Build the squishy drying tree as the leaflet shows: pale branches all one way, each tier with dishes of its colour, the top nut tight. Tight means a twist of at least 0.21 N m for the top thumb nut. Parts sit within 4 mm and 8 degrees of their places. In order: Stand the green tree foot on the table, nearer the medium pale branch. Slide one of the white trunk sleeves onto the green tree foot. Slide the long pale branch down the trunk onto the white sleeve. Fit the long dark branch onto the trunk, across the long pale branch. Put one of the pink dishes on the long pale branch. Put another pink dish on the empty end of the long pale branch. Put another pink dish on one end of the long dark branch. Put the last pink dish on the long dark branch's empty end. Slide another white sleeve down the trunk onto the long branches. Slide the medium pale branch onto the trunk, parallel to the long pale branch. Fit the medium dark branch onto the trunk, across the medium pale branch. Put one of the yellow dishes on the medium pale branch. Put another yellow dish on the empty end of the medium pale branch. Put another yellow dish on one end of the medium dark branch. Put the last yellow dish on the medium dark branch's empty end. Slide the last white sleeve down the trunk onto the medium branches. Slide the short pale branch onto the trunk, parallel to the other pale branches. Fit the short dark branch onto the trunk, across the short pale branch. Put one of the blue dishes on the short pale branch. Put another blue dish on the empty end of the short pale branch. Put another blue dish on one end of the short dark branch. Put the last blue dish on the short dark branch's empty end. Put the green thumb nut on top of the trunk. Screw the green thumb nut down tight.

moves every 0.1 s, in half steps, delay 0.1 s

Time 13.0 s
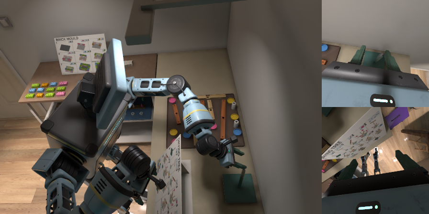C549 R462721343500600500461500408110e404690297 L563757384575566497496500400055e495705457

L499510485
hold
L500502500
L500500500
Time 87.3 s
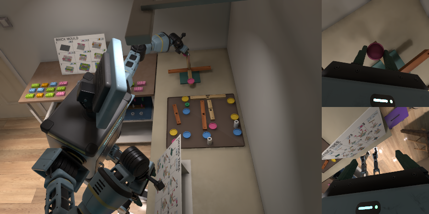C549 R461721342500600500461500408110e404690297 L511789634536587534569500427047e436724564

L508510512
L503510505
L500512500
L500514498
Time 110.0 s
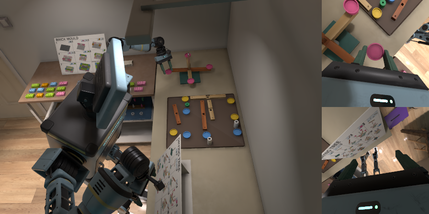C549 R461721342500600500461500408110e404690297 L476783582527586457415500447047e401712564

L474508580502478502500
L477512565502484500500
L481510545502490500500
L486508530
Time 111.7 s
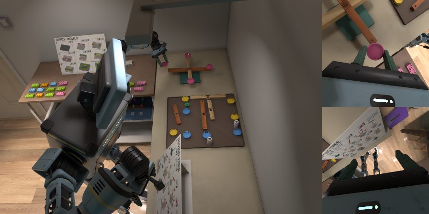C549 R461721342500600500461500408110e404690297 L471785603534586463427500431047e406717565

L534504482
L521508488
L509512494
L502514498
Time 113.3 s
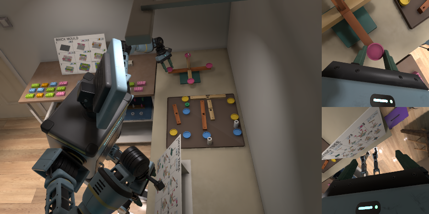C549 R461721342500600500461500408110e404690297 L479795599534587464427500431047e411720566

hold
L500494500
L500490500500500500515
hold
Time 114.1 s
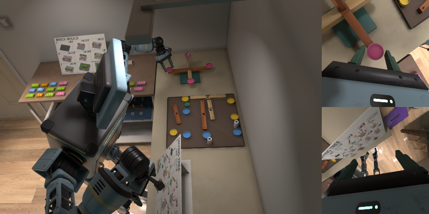C549 R461721342500600500461500408110e404690297 L478794599534587464427500431062e410720565

hold
hold
L497488505
L492476511
L494470509e490496498
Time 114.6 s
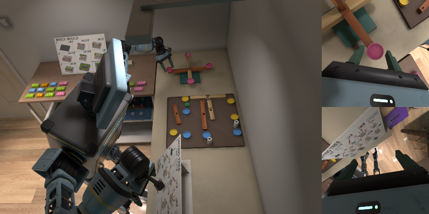C549 R461721342500600500461500408110e404690297 L478793599534587464427500431062e410719565

L502470498498500500500e492494498
L527474477498498500500
L552480455496498497500
L572486439497498495500
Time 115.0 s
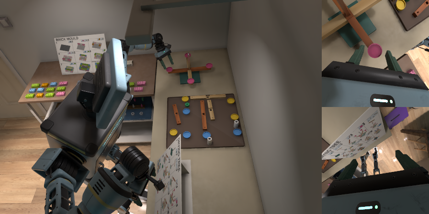C549 R461721342500600500461500408110e404690297 L479786599535586464428500431062e409717565

L580490428497496495500
L583494423496496497500
L581496423496496497481
L581498421497496495500e532506502
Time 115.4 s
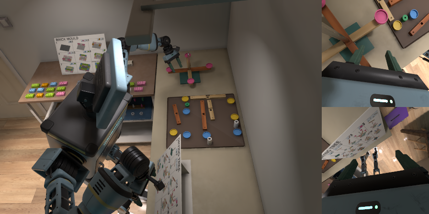C549 R461721342500600500461500408110e404690297 L496784584538585462429500429062e413715565

L579500420497496495500
L579500420495496495500
L577502420497496495500
L578502418497496495500
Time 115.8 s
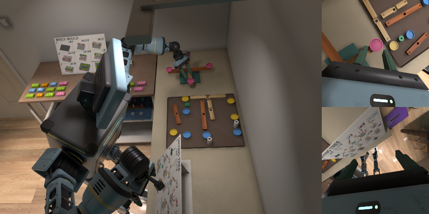C549 R461721342500600500461500408110e404690297 L514784566541582461432500427043e421715565

L576504417497496495500
L574504417497496495500
L574504415497496495500
L574506415497498495500
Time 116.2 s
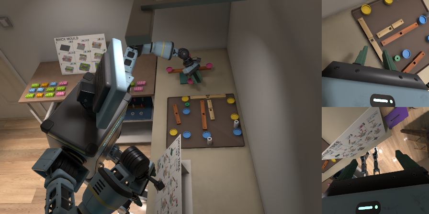C549 R461721342500600500461500408110e404690297 L530784548545580460434500425043e433716564

L573506413497498495500
L570508414497496495500
L569510412497496495500
L567510412497496495500
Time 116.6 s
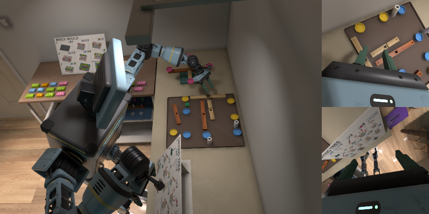C549 R461721342500600500461500408110e404690297 L546786529548577459435500424043e447720561

L565510409497498495500
L565510409499498496500
L563512409499498496500e568524457
L560514406497498493500e567522452
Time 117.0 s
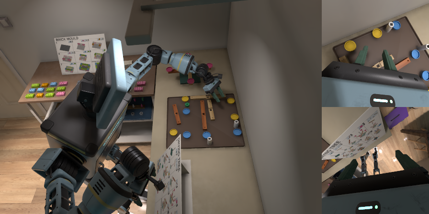C549 R461721342500600500461500408110e404690297 L561788509551575458437500423043e461727553

L558514406497498493500
L548520412497500495500
L543516421
L532514435498500498500
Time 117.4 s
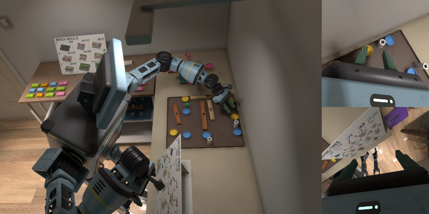C549 R461721342500600500461500408110e404690297 L573791489554572456437500422043e475732542

L525512448498500498500
L515510466
L508506479500500498500
L504502493
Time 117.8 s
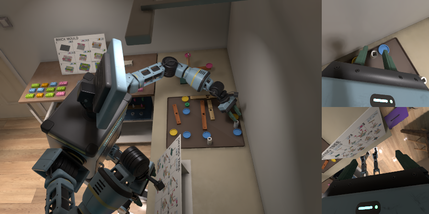C549 R461721342500600500461500408110e404690297 L579794477554571455437499422043e482736534

L501500496
hold
hold
hold
L500514500
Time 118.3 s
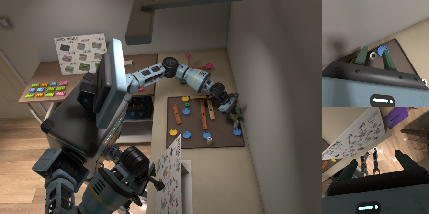C549 R461721342500600500461500408110e404690297 L579794476555571456437500422043e482736534

L498530500
L498546498
L500552500
L500546500
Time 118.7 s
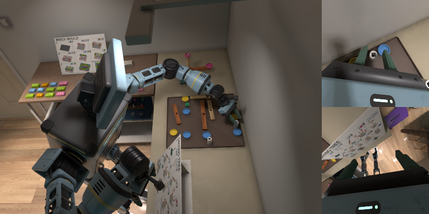C549 R461721342500600500461500408110e404690297 L579800476555571456437500422043e483738532

L500532500
L500518500
hold
L500500500
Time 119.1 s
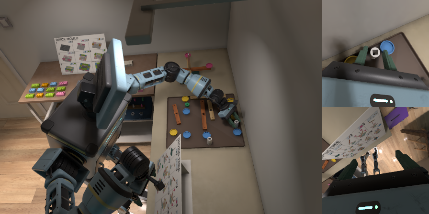C549 R461721342500600500461500408110e404690297 L579808476555571456437500422043e483742530

L500500500500500500473
hold
hold
hold
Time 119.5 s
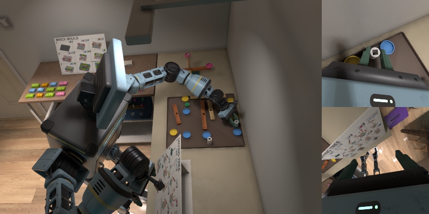C549 R461721342500600500461500408110e404690297 L579808476555571456437500422024e483742530

hold
hold
L500500500500500500492
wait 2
L500486500
L500472502
L496462511
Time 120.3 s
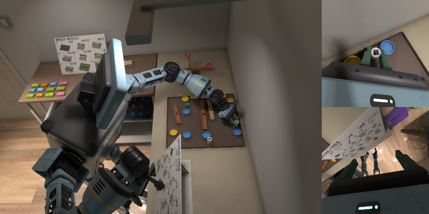C549 R461721342500600500461500408110e404690297 L579807476555571456437500422023e483741531

L489460526
L479456553498498500500
L466458577498496500500
L457462591500494500500
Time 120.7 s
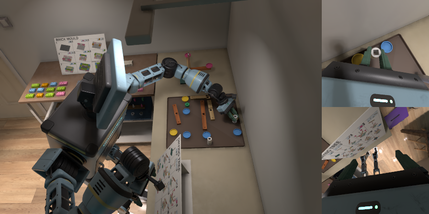C549 R461721342500600500461500408110e404690297 L577798482556571456438500422023e479737537

L454464595500494502500
L454464595500494502500
L452464594500494502500
L450466594500494502500
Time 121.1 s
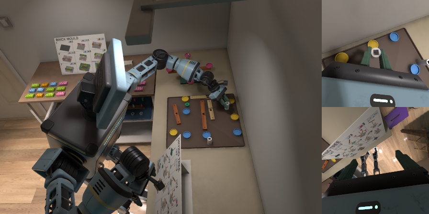C549 R461721342500600500461500408110e404690297 L567790502557571459442500419023e466730550

L450464594500494500500
L451464592500492500500
L449464592500492502500
L447464591500492502500e432472525
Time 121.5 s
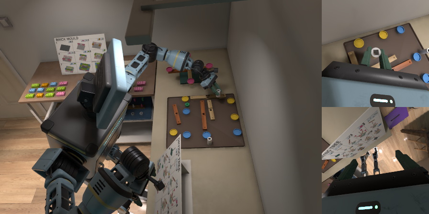C549 R461721342500600500461500408110e404690297 L556782523559571462446500416023e451722559

L447462591500492500500e432480521
L447462591500490500500e433482517
L445462591500490502500e434484513
L445458589500490502500e437484510
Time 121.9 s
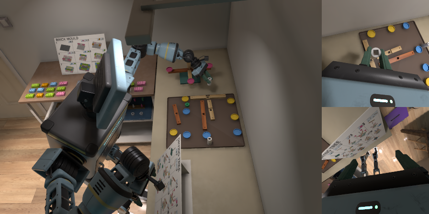C549 R461721342500600500461500408110e404690297 L544774543562571466452500412023e436717564

L443460588502490502500e442486507
L444460587502490500500e440488504
L442456584500488500500e442492503
L442456584500486500500
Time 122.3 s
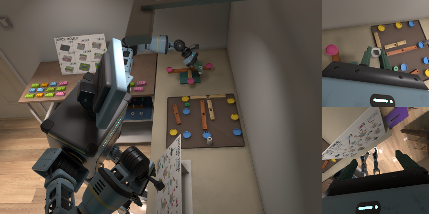C549 R461721342500600500461500408110e404690297 L532765562563572471459500409023e422714565

L443456582500486500500
L447460571500486500500
L451464559500486500500
L462468545498488500500
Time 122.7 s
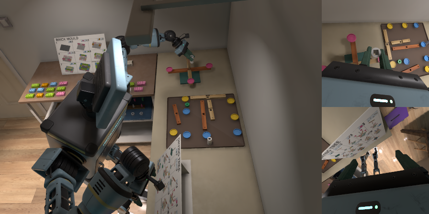C549 R461721342500600500461500408110e404690297 L519755580566572478468500405023e411711565

L471474533498490498500
L482484519500492498500
L490492508
L497498504500498500500
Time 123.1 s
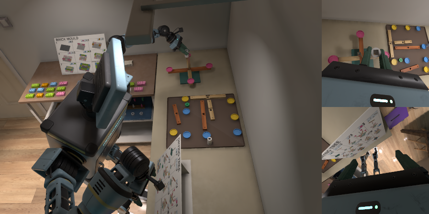C549 R461721342500600500461500408110e404690297 L512750587569571483476500403023e405709564

hold
hold
hold
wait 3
L503500513
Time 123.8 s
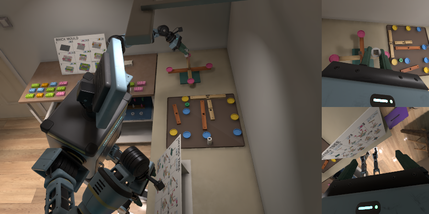C549 R461721342500600500461500408110e404690297 L512750588569571483477500403023e404709564

L511500527
L516500542
L520502551
L516510542
